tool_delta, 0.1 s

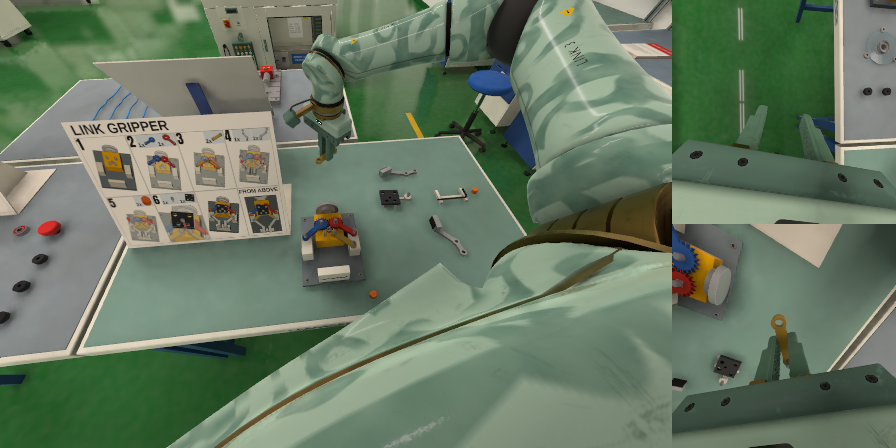R -25 387 481, -5 99 9, -71 -10 70, 12. L -623 298 -196, -45 89 6, 11 -1 99, 44. Base. Camera 528, 0 83 55, 100 0 0

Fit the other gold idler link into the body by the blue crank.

R516486499493500532488 L500500500 B500500500
